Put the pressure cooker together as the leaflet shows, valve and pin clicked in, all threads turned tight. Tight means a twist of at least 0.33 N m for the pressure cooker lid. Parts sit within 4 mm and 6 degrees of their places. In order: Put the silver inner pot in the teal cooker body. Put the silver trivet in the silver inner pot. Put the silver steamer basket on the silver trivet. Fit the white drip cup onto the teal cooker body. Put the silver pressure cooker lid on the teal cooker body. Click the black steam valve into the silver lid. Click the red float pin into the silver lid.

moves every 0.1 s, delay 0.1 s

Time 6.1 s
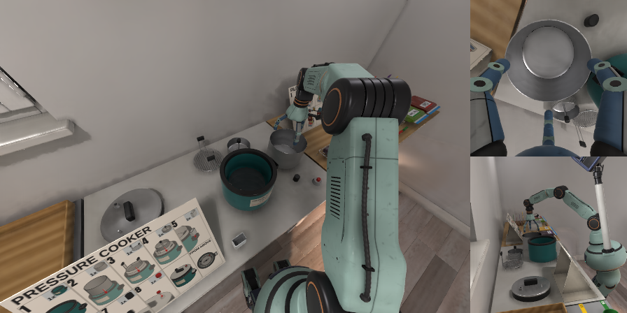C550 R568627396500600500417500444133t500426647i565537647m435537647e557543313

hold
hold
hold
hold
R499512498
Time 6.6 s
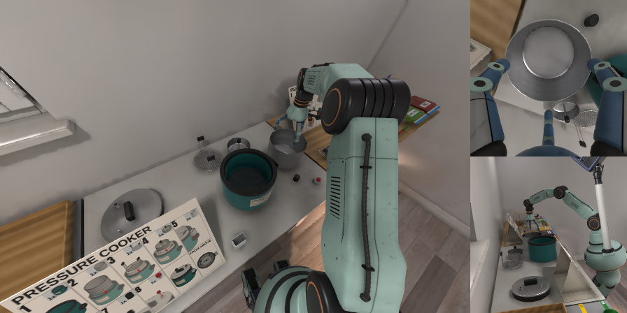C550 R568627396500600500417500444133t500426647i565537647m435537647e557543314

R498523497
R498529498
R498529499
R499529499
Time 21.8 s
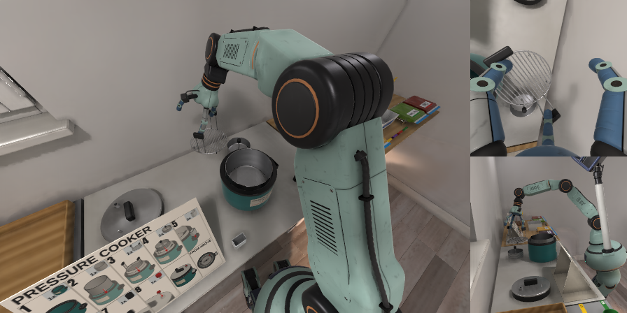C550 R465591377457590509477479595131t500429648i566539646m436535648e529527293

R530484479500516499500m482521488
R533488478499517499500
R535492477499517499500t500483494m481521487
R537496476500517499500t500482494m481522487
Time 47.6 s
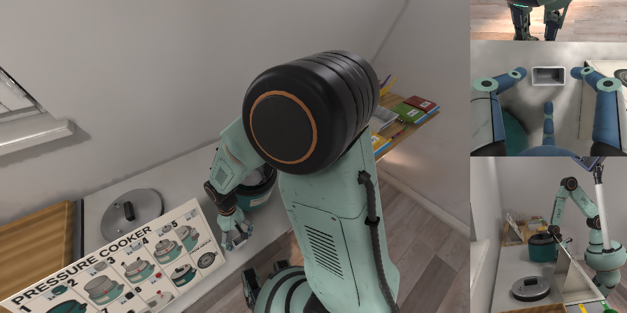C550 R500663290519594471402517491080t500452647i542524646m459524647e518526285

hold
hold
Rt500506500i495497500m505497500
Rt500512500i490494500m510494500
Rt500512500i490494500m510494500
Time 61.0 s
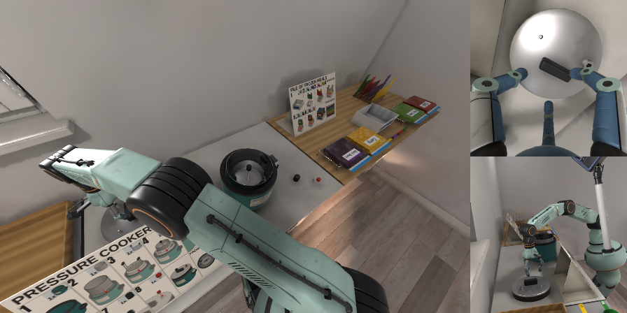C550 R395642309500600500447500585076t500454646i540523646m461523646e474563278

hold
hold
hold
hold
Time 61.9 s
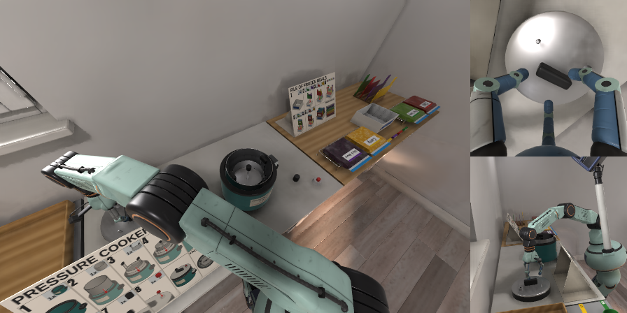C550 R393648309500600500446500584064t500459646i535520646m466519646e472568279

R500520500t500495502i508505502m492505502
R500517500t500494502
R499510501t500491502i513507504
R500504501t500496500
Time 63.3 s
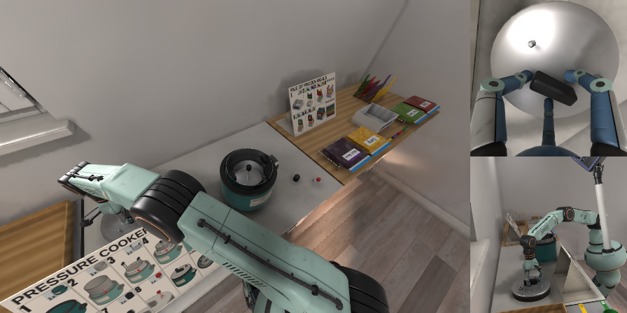C550 R393657310500600500446500584058t500463647i532518647m468519646e470572279

Rt500499500i495497500m504498500
Rt500499500i495497500m504498501
Ri495497500m504498501
Ri495497500m504497500
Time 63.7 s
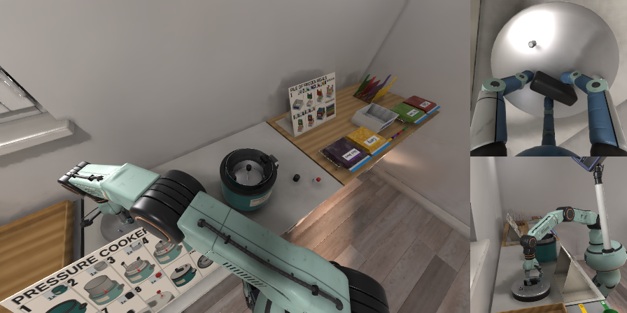C550 R393657310500600500446500584050t500463647i526515647m472516647e470572279

Ri495497500m505497500
Ri495497500m505497500
Ri495497500m505497500
Ri495497500m505497500
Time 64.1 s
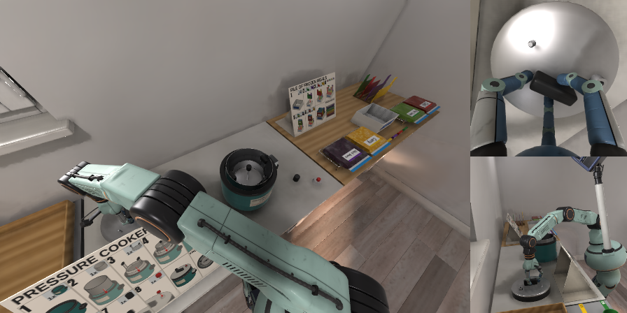C550 R393657310500600500446500584042t500463647i520512647m477513647e470572279

Ri499500499m505497499
R500500500m505497500
Rt500502499i496498498m502499499
Rt500517495i478488489m518490490
Rt500530487i464480474m533481475
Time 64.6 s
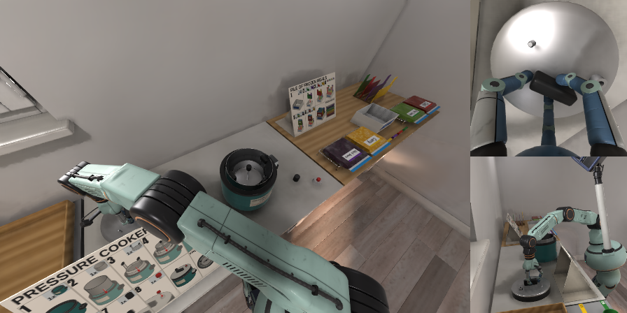C550 R392657310500600500446500584037t500463647i520511647m482510647e470572279

Rt500539481i457476461m541477462
Rt500534484i461479467m538480468
Rt500534482i458480463m540481464
Rt500529486i462482470m536483471
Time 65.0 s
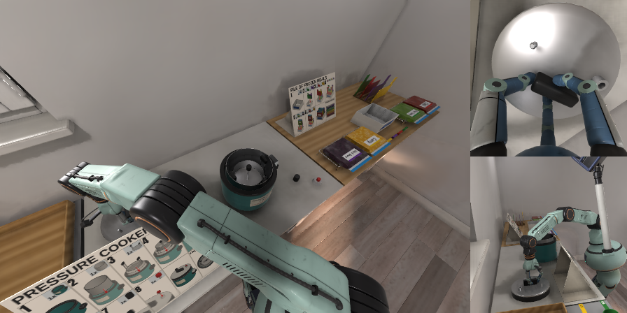C550 R393658309500600500446500584029t500469645i517507646m484507645e470572279

Rt500523490i467485477m531486478
hold
Ri467486477
hold
hold
R500498500m532487477
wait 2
R501485500
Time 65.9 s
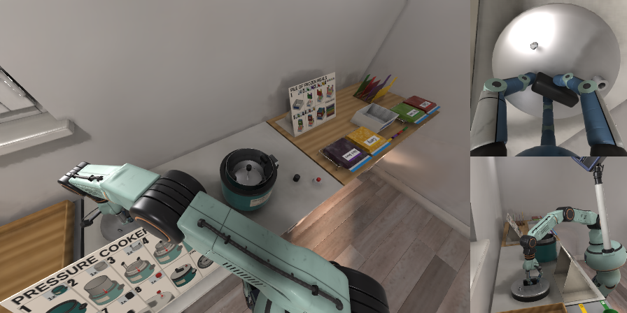C550 R392658309500600500446500584029t500469645i517507646m484508646e471572279

R503471501500499500500i466487477m533487477
R506457504t500526488i462484471m536485472
R510448508t500529486i459482465m539482467
R515446512t500531484i456480460m542480462
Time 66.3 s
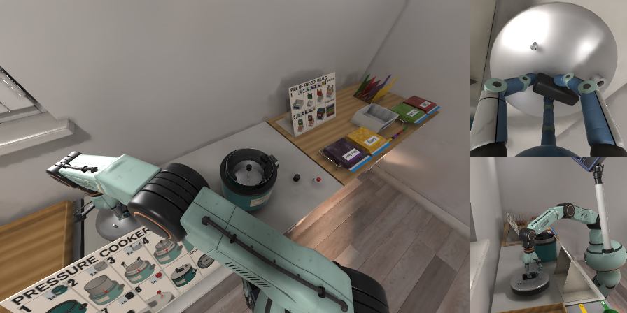C550 R394645311500600500445500584029t500470645i517509646m484509646e473566279

R520449514
R525453516
R529456517m542480461
R533460519500499500500
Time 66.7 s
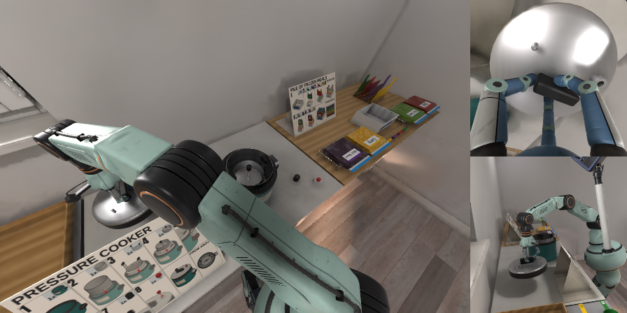C550 R404624317500600500445500584028t500471644i517509646m484509646e481554280

R536463520t500529486
R539466519
R541468518
R543471518t500528486i456479459m542480460
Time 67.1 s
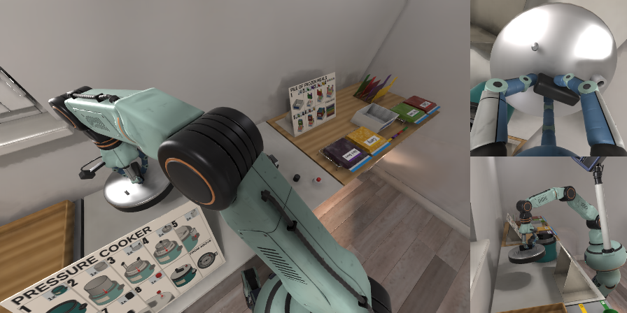C550 R420610325500600500445500583028t500472644i517509646m484509646e493541282

R545474518
R546477517
R547478516t500527487i455480458m543480460
R548480515500499499500
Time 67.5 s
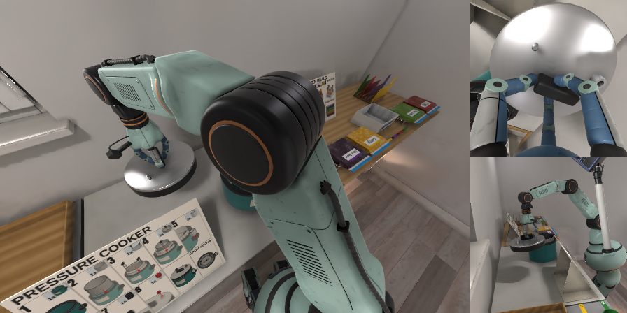C550 R439600333500600500445500583028t500472644i517509646m484509646e507530282

R550482514
R550485513
R552487512
R553489511
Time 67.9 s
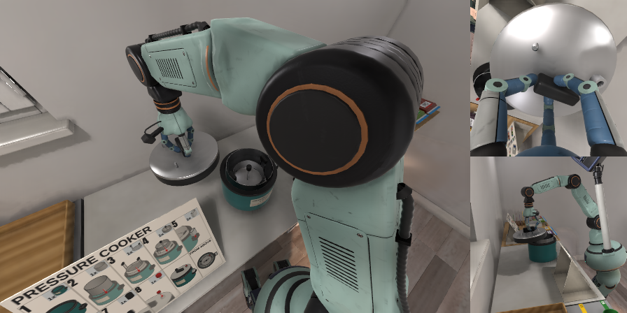C550 R464593339500600500444500583028t500472644i517509646m484509646e524520278

R553491509500500500500t500526488m543481459
R552494508
R552497506
R553500504
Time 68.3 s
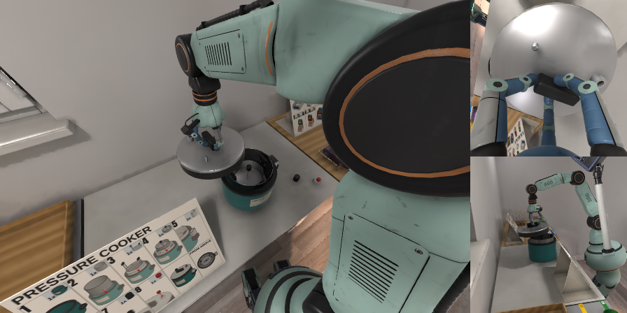C550 R484591342500600499444500583028t500472644i517509646m484509646e533516274

R553504503501499500500
R551511501t500525488i455481458m544481458
R547517498
R536525497500500499500
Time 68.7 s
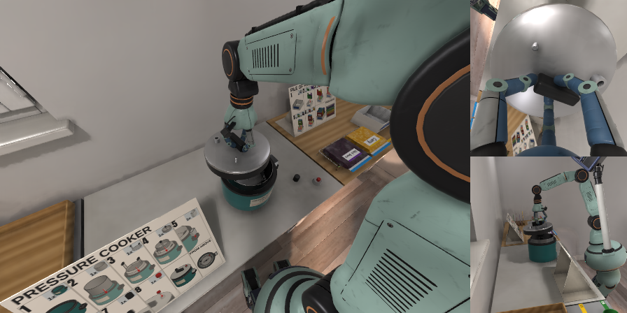C550 R506596343499600500443500582028t500472644i517509646m484509646e541513268

R523530497t500525489m543481459
R512528499
R504522499
R501517499
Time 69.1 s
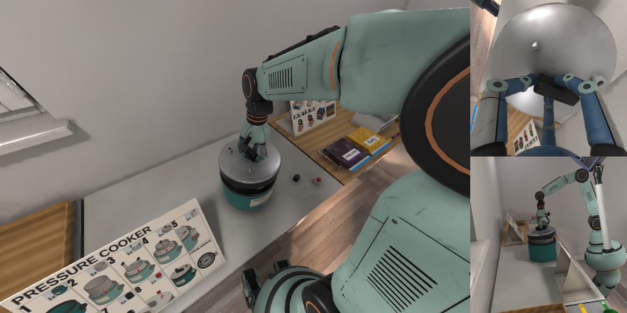C550 R515608342500600499443501582028t500472644i517509646m484509646e543512267

R500514499t500524489i454481457m544481458
R500507500
Ri455482459m544482459
hold
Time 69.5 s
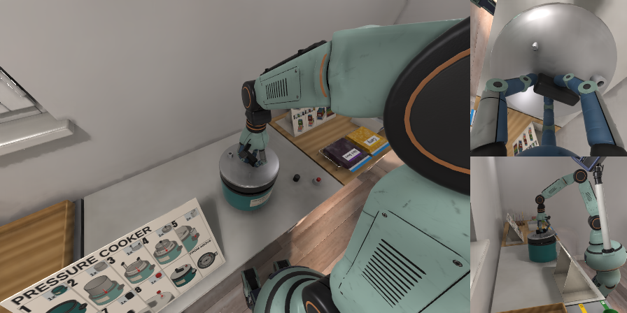C550 R515614342500600500443501582028t500472644i517509646m484509646e542513269

hold
hold
Rt500523490i454482458
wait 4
R500499500t500522491i454483459m544483459
hold
hold
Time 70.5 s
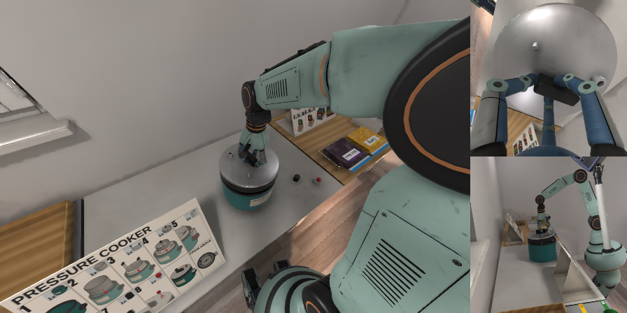C550 R515614342500600500443501582028t500472644i517509646m484510646e542513270

hold
R502499498503500503500
R504501496505500506500
R504502497504500505500
R502501499t500521492
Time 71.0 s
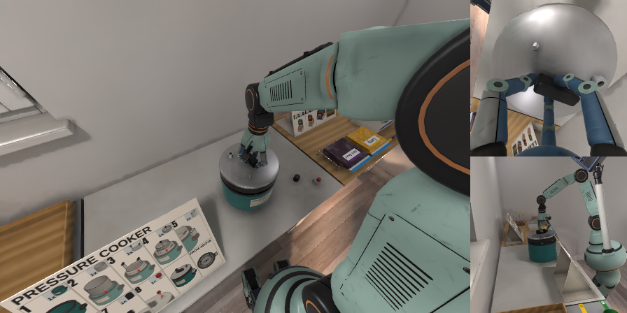C550 R516615342496600503443496582028t500472645i517509646m484510646e543512267

R500502500
R499502500501500500500
R500500499501503500500
R500500499500507500500
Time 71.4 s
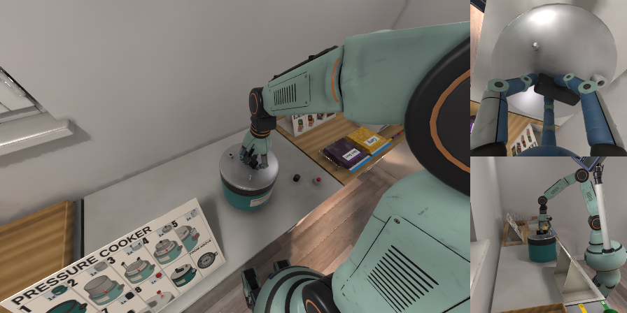C550 R516616341495600505443493582028t500472645i517509647m484510646e544512267

R499500499500512500500t500519492i453483458m544483458
R499500499501517500500
R498500498501523500500
R497500499500528500500
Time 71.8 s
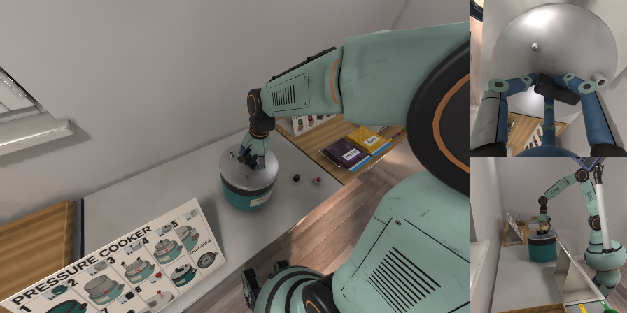C550 R515616341496600506458493590028t500472645i517509647m485510646e544512266

R497500499500531501500i453484458m544483459
R497500499500532500500
R497500500500533500500
R497500501501533500500t500518493m544482458
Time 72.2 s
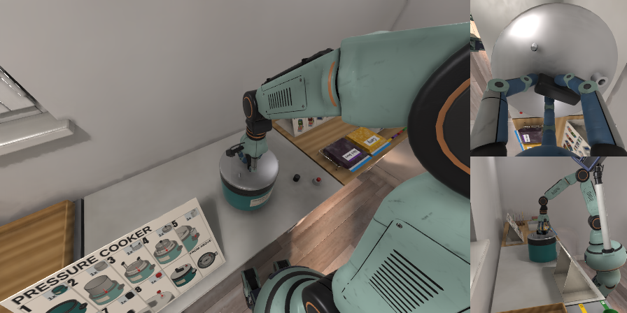C550 R514616341498600507500493600028t500472645i518510647m485511646e543512266

R497500502501533499500
R497500502500534499500t500518492m544482456
R498500503500532500500
R499500503501531500500m544482458
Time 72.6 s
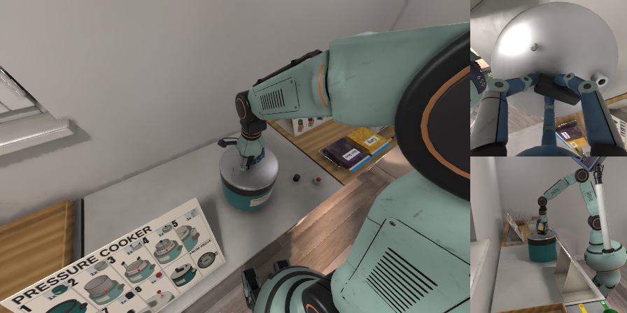C550 R512617341502600507547493588028t500472645i518509647m485510646e542513268

R499500503501528499500
R499500503500525499500m544482456
R500500503500522499500
R500500503500519499500
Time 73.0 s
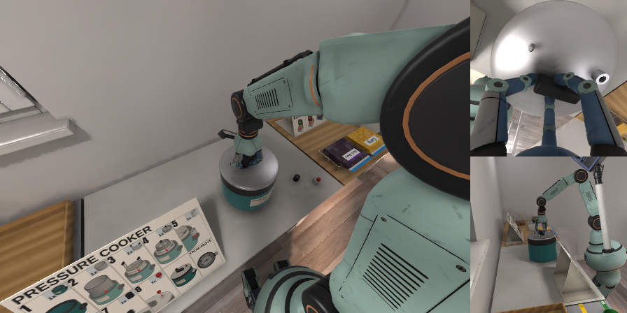C550 R511617342504600506581494559028t500471645i519507647m486510645e541514270

R501500503500516499500
R501500503500514499500
R501500503500513499500i450488457
R501499503500511499500
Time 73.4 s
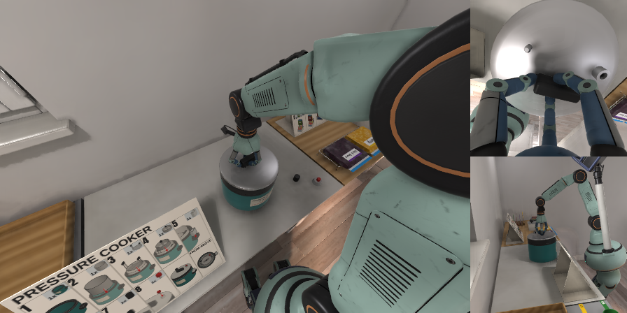C550 R510617343505600505591494542028t500471645i519506646m487511645e540514271

R501499504500510499500t501520492m541480458
R501499504500509499500
Rt501520492m540479459
Rt501520492m540477458
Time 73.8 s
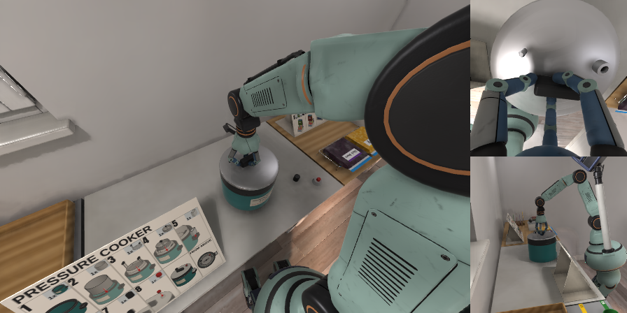C550 R510617343506600504595493530029t500471645i520505646m488513645e540514272

hold
hold
Rt501521491
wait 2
R502499503500505499500
R501499502500508499500t501521491i449491457m539476458
R501499501500508500500t501522491
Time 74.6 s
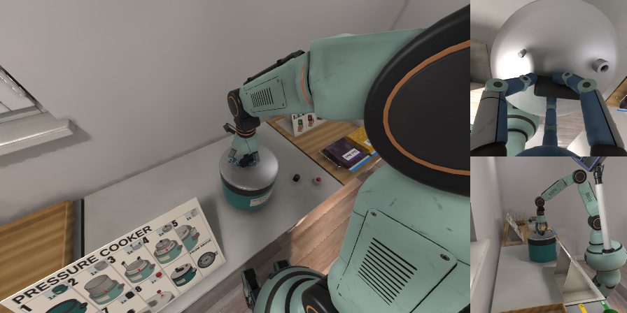C550 R510617343506600504596493528029t500471645i520504646m488513645e540514272

R502499501500507500500
R502499501500506499500
R501499502500505499500t501522491i448493457m537474459
Rt501522490m536473459
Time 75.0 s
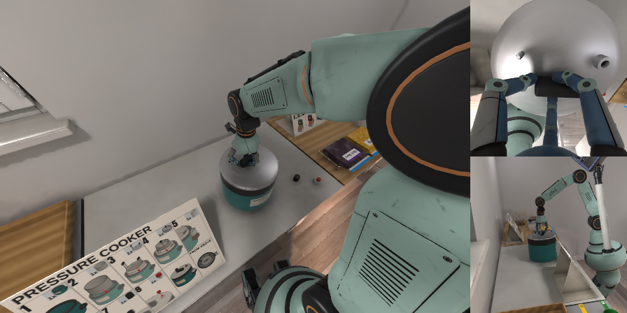C550 R510617342506600504598494521029t500471645i521503646m490514645e540514271

R502499502t501522490
R502499502499503499500t502523490
Rt502523490i447494457m535472460
Rt502523490
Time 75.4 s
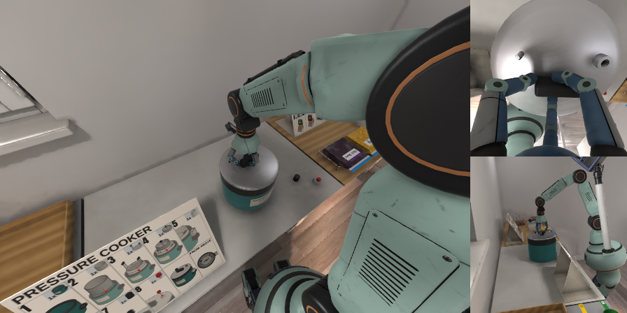C550 R510617342506600503598494519029t500471645i521503646m490514645e540514272

Rt502524490
R501501502t501518493i452490463m530478473
Rt500506498i481496491m511491493
Rt500499500i501500500m499500500
Rt500497500i503502500m497501500
R501501501t500496500i504504501m496502500
Rt500487500i517514500m480508500
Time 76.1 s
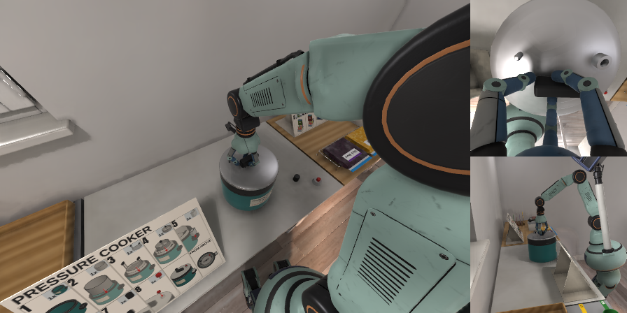C550 R510617343506600503598494518034t500467646i522502646m487515646e540514272

Rt500485500i515518500m477507500
Rt500491501i509513500m483504501
Rt500502501i501507500m493500501
Rt500508501
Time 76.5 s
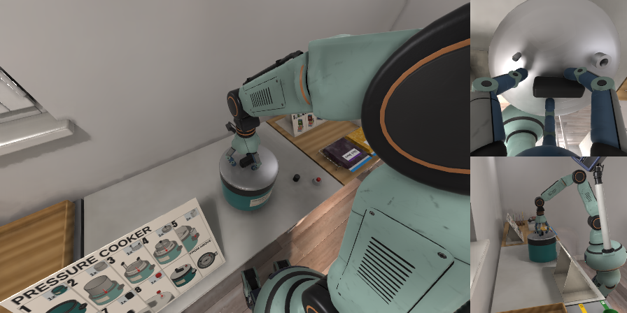C550 R510617343506600503598493517068t500453646i536518646m467521646e539514272

hold
Ri499500500
hold
hold
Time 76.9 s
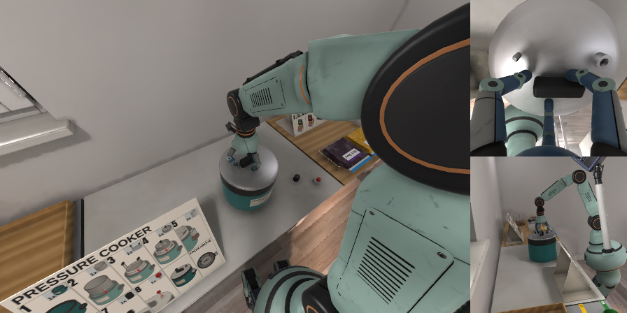C550 R510617343506600503598493517063t500461647i535520646m466520647e539514272

R500489500
R501477500
R505472501501499500500
R510474503503499501500
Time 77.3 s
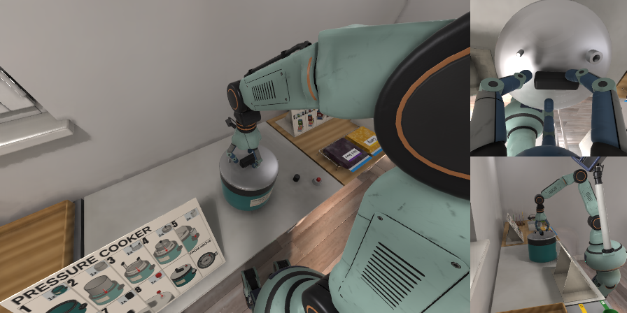C550 R511609343506600504598493518063t500461647i534519646m466520647e541513268

R520479505506499503500
R530485506510499503500
R538491507514498503500
R542495507516498502500
